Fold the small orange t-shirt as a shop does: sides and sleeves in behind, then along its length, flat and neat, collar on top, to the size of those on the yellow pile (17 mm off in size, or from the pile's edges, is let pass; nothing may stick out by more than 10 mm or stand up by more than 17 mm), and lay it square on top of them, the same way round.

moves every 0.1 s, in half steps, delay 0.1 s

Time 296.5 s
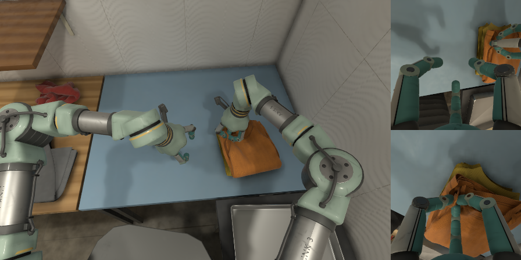C558 R534665343490599498598510519004t500489643i508505642m492505642e572599281 L494646323529591530569459560054t500535646i531482647m470482647e407596307

R497496497t500514492i483490488m517490489
Rt500512494i485491491m514492491
Rt500511495i487492492m513493493
Rt500510495i488493493m511494493
Rt500509496i490494494m510494495
R499498497t500507497i491495496m508495496
R497496497t500505498i494496498m505497498
R496494499t500504498i496497498m504498498
R494490498t500503499i498499499m502499499
R492486499t500501500i499500500m500500501
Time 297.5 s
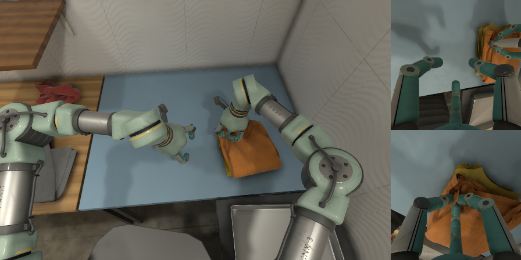C558 R533664343490599498598510519006t500488645i508505644m491505643e572599282 L494646323529591530569459560054t500535646i531482647m470482647e407596307

R490484499i501500501m499501501
R490482499t500500501i501501501m498501501
R492484499
R494484498i501500501m499501501
R494488498i501500501
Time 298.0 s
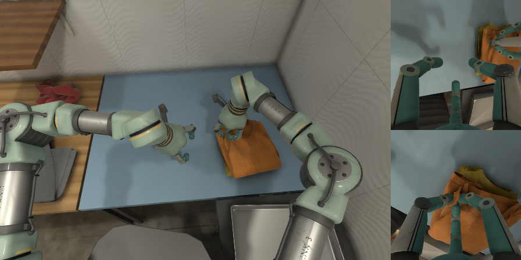C558 R531661343490599498598510519009t500487646i510506645m489507645e571598282 L494646323529591530569459560054t500535646i531482647m470482647e407596307

Rm499500501
hold
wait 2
Rt500508496i491495495m510494495
Rt500517490i479488485m522488485
Rt500526483i469482473m531482474
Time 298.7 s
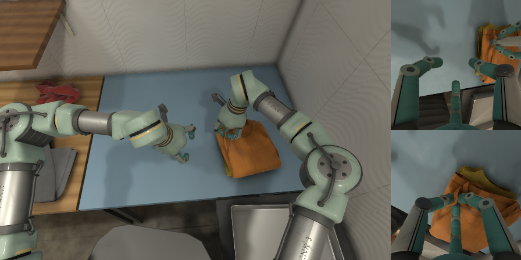C558 R531661343490599498598510519004t500489645i508505645m491506644e570597282 L494646323529591530569459560054t500535646i531482647m470482647e407596307

Rt500526482i470482472m530482473
R498498499
R497498501
R496498505
R496496507
R495496509
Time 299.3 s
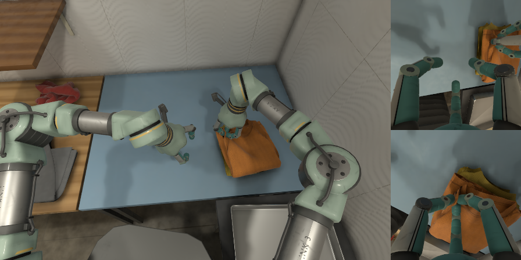C558 R531661344490599498598510519003t500490645i508506644m492506644e569597283 L494646323529591530569459560054t500535646i531482647m470482647e407596307

R494496511502500501500
R494496511
R494496511
R494496511
R494496511
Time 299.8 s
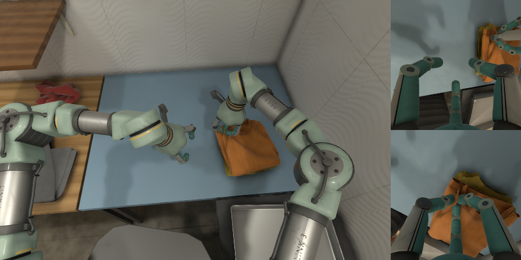C558 R530661347490599498598510519003t500490645i508506644m492506644e567598284 L494646323529591530569459560054t500535646i531482647m470482647e407596307

R494496511
R494496511
R495496509
R496496507
R496496505
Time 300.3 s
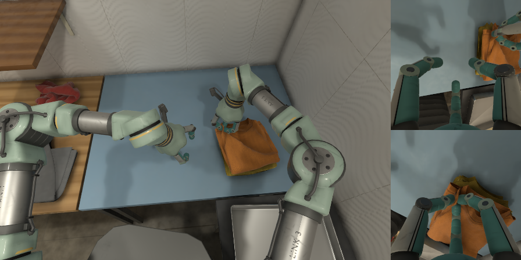C558 R529660349490599498598510519003t500490645i508506644m492506644e564598285 L494646323529591530569459560054t500535646i531482647m470482647e407596307

R497498501
hold
hold
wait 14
R497500497
R495502496
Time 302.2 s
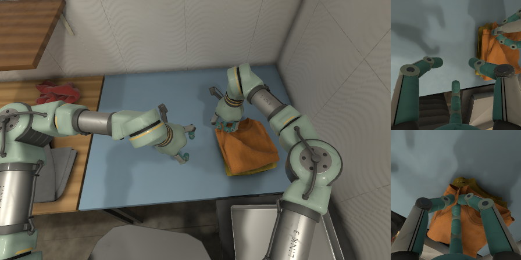C558 R529660350490599498598510519003t500490645i508506644m492506644e564598286 L494646323529591530569459560054t500535646i531482647m470482647e407596307

R495506494
R495508494t500525483i470482473m529482474
R497506495499500502500t500518489i477486482m523486483
R495502494499500504500t500503497i494495495m506495495
R495498494498500506500t500492502i507503502m493503502
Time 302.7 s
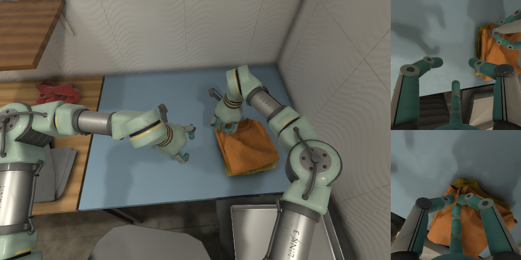C558 R528662349489599498598511519004t500490645i508505644m492506644e564599286 L494646323529591530569459560054t500535646i531482647m470482647e407596307

R491496495498500506500t500492502i509504502m492504502
R489496494t500488502i512507503m488507503
R485496495t500494501i507504502m493504502
R481494494t500495500i505503501m495503501
R479494493t500499500i502501500
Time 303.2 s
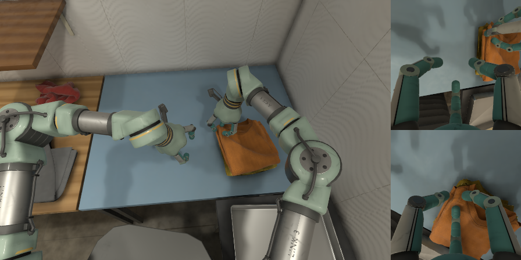C558 R526662349486599497597514519028t500478647i519511647m481511647e564599286 L494646323529591530569459560054t500535646i531482647m470482647e407596307

R479490493501500498500
R481486494501500496500
R483476495502500492500
R487468496503500490500
R491462495504500489500
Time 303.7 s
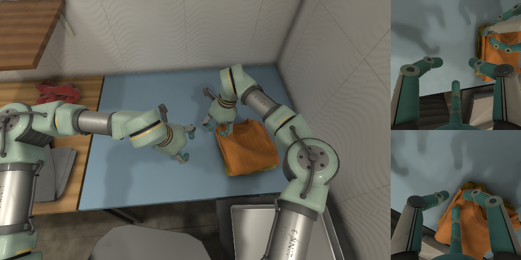C558 R523659348490599498598510519030t500477647i520512647m480512647e561597286 L494646323529591530569459560054t500535646i531482647m470482647e407596307

R497458497502500488500
R503460497502500488500
R509466499502500488500
R509476499
hold
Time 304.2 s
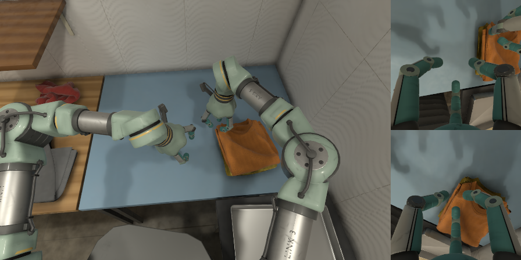C558 R523652348498600500598502519030t500477647i520512647m480512647e558591286 L494646323529591530569459560054t500535646i531482647m470482647e407596307

hold
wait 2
R510494495
R523488495501500498500
R540484494
R549480492
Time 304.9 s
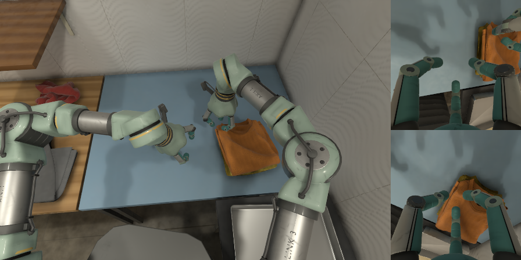C558 R526651348499600500598501519030t500477647i520512647m480512647e560590285 L494646323529591529569459560054t500535646i531482647m470482647e407596307

R557480491501500498500
R562478490501500496500
R566480490
R571480489501500496500
R577482489501500496500
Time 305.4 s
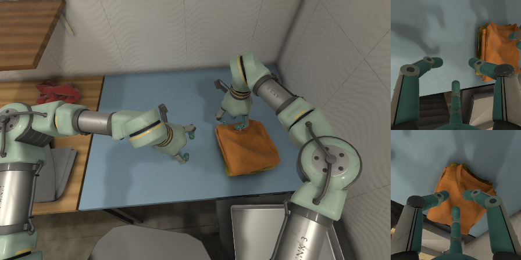C558 R538647347500600500598500519030t500477647i520512647m480512647e566587281 L494646323529591530569459560054t500535646i531482647m470482647e407596307

R581482490501500496500
R583486489501500496500
R585488489499500496500
R586490487499500496500
R586490487499500496500
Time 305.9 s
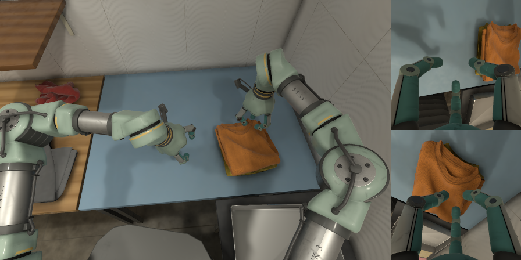C558 R555644345503600501598497519030t500477647i520512647m480512647e574586276 L494646323529591530569459560054t500535646i531482647m470482647e407596307

R584494487501500496500
R580496487501500496500
R575498488
R571498489
R564498491
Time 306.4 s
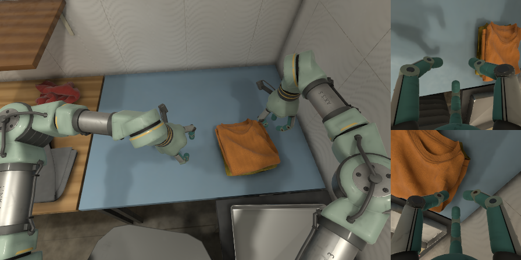C558 R572644343505600501598495519030t500477647i520512647m480512647e579587272 L494646323529591530569459560054t500535646i531482647m470482647e407596307

R553500492
R536498493
R516498495
hold
hold
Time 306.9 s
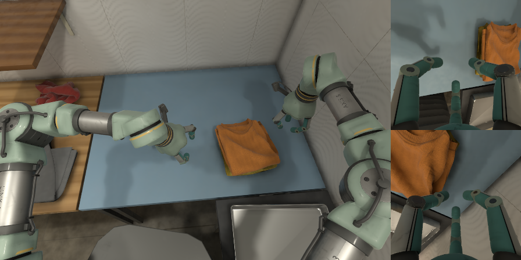C558 R582644342505600501598495519030t500477647i520512647m480512647e581587271 L494646323529591530569459560054t500535646i531482647m470482647e407596307

hold
hold
hold
R494496498
hold
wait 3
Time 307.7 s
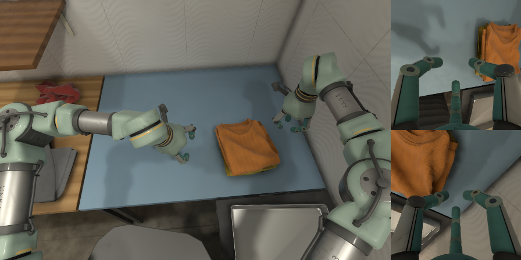C558 R581644342505600501598495519030t500477647i520512647m480512647e581587271 L494646323529591530569459560054t500535646i531482647m470482647e407596307

R498500493499508502500t500492500i507504500m494504500
R499502491499518502500t500490500i509505500m492505500
R500506487499528504500
R502508488498534506500
R502512486498538508500
R502514486496542507500
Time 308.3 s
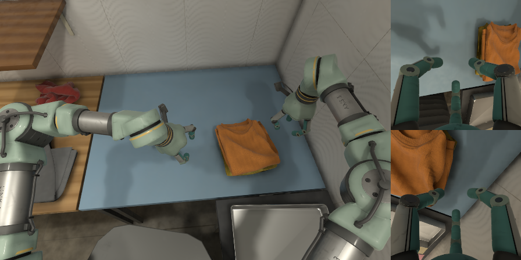C558 R581646341503600499600497504049t500467647i529516647m472517647e583589270 L494646323529591530569459560054t500535646i531482647m470482647e407596307

R500518485496544507500
R500520487496546507500
R500524487498548508500
R500526487497548510500
R498530487497548510500
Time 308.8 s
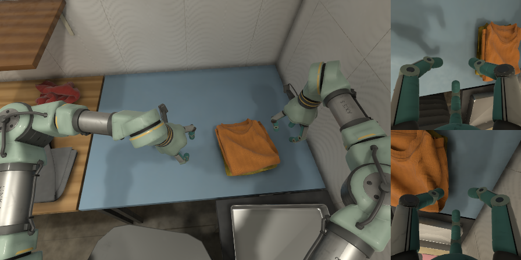C558 R582650339497600497596502472050t500467647i529517647m472517647e585592269 L494646323529591530569459560054t500535646i531482647m470482647e407596307

R498530487497548510500
R497532489496548507500
R499532489496546507500
R497532491496542507500
R497532491498538508500
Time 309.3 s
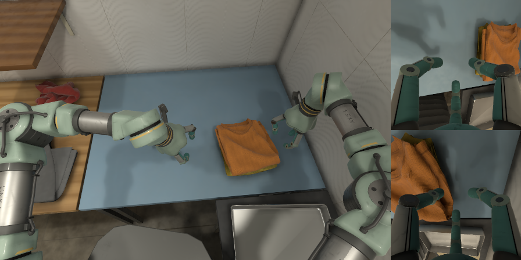C558 R582657337489599496581507442050t500467647i529517647m472517647e589597268 L494646323529591530569459560054t500535646i531482647m470482647e407596307

R496528492498528506500
R495526494499518504500
R493524496
R491522495500504500500
R489520496
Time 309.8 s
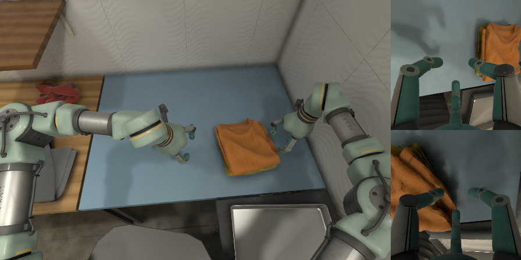C558 R581664336485599497570508429050t500467647i529517647m472517647e591601267 L494646323529591530569459560054t500535646i531482647m470482647e407596307

R487516494500504500500
R485510495500506500500
R483504493498510499500
R482500492498512499500
R480498491498512499500
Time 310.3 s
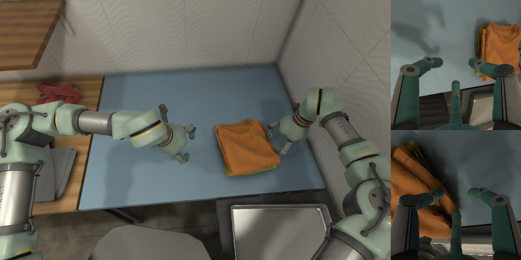C558 R579667335485599497567508426050t500467647i529517647m472517647e592603266 L494646323529591530569459560054t500535646i531482647m470482647e407596307

R479498493498512499500
R479496493498512499500
R481496494500510500500
R485496495500508500500
R489492494
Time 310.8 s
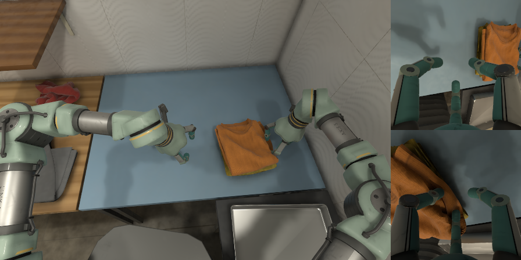C558 R575667334485599497561507421050t500467647i529517647m472517647e593603266 L494646323529591530569459560054t500535646i531482647m470482647e407596307

R493488496
R499480497
R503476499
R510470501501498498500
R518466502501496498500
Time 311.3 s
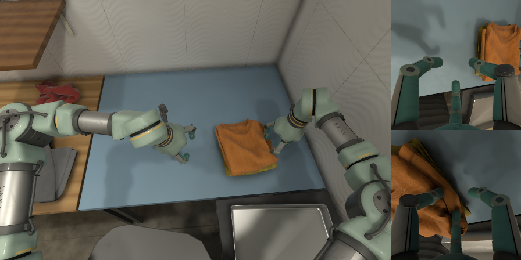C558 R575664334485599497560507420050t500467647i529517647m472517647e592601265 L494646323529591530569459560054t500535646i531482647m470482647e407596307

R523460505501492498500
R527454508502490501500
R522450509502490501500
R517452507
R509466505500496500500
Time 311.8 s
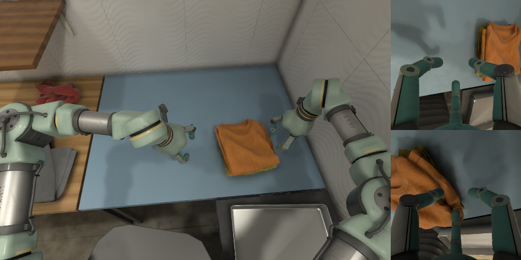C558 R580656336485599497564507424050t500467647i529517647m472517647e590597267 L494646323529591530569459560054t500535646i531482647m470482647e407596307

hold
hold
R499496497
hold
hold
hold
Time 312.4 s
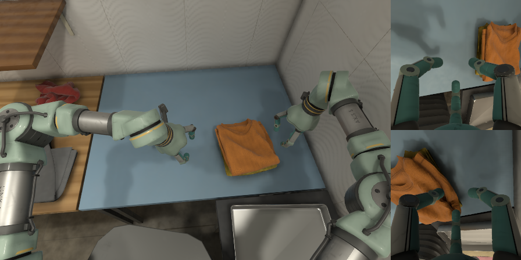C558 R581653337485599497565507424050t500467647i529517647m472517647e589596267 L494646323529591530569459560054t500535646i531482647m470482647e407596307

R487496507501500498500t500505500i496497500m504497500
R478496516501500496500t500511500i490494500m505497500
R467496525502500492500t500505500i493496500m505497500
R461496530502500492500t500506500i494497500m505497500
R459498531503500490500m505497500
R458502533503500490500t500506498i493496497m506496497
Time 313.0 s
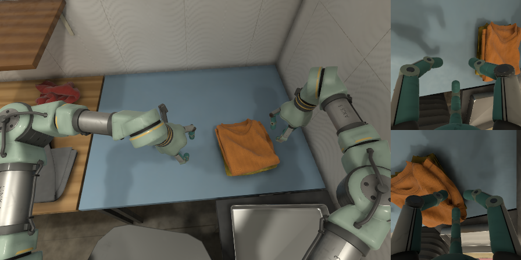C558 R576653342489599498565506424032t500477647i520512647m478513647e584595272 L494646323529591530569459560054t500535646i531482647m470482647e407596307

R459506529501500490500t500501500i499499500m503498500
R460508527501500490500
R464512522501500490500i502501501
R469514519503500490500
R474518515503500490500
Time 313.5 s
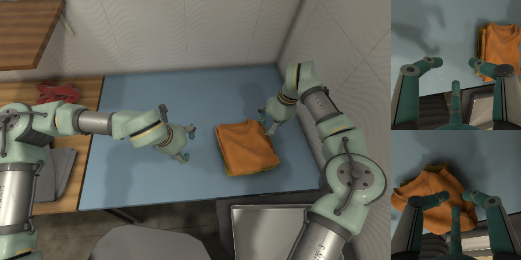C558 R569656348496600499566502424028t500478647i519511647m481511647e577596277 L494646323529591530569459560054t500535646i531482647m470482647e407596307

R477518512502500492500
R483518507
R489518503
R492520499
R494522498
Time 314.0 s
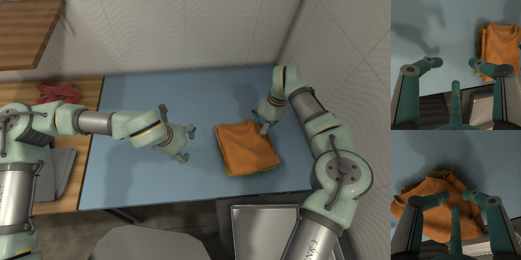C558 R565660350500600500566500425028t500478647i519511647m481511647e575598279 L494646323529591530569459560054t500535646i531482647m470482647e407596307

R495520496
R495516496t500501499i499500499m502499499
R497510497t500505498i494497497m506496497
R499504497t500509496i489494495m512493494
R501500498t500515493i481489490m519489489
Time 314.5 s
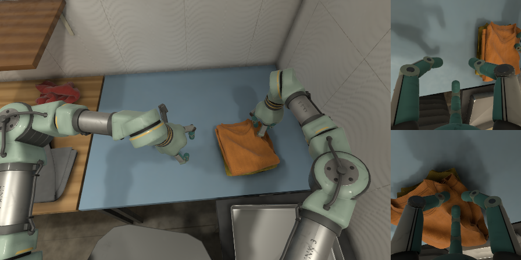C558 R565664350500600500566500425017t500482645i514508644m487508644e575600280 L494646323529591530569459560054t500535646i531482647m470482647e407596307

R501498498t500520489i476486483m524486482
R501496498t500520488i476486481m523487481
R503496499t500518490i480489484m522488483
Ri480490485
R501496496i481492486
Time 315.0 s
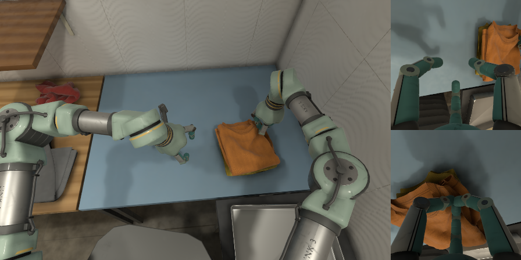C558 R566664350500600500565500424000t500491642i504500639m495504640e575600280 L494646323529591530569459560054t500535646i531482647m470482647e407596307

R501492496i481492487m521487484
R501488498t500515491i483493489m519488486
R503484499t500513493i485494491m517489488
R500484500t500511494i486495492m515492490
R503486499501500498500t500510495i488496494m512493492
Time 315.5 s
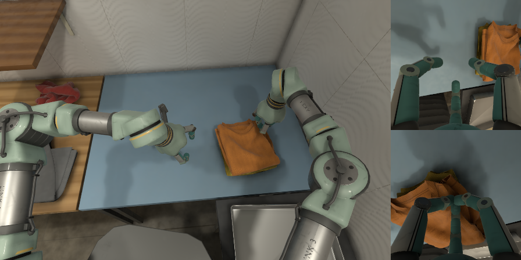C558 R566662350499600500566500424000t500491643i506500640m496502642e575599280 L494646323529591530569459560054t500535646i531482647m470482647e407596307

R500488500t500508496i490498496m510494494
Rt500506497i492499497m508495495
Rt500495503i507507506m492504504
hold
hold
